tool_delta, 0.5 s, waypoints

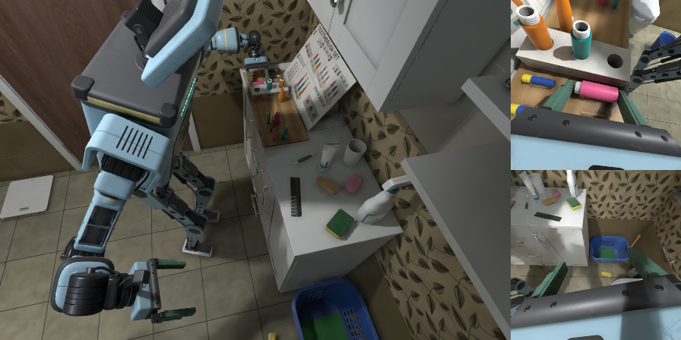R -161 720 128, 78 61 16, 35 -21 -91, 110. L 32 945 1149, 15 71 -68, -98 0 -22, 79. Base. Camera 974, 1 84 55, 100 -1 0

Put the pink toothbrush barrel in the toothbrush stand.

L498500482500500500483 B500500500
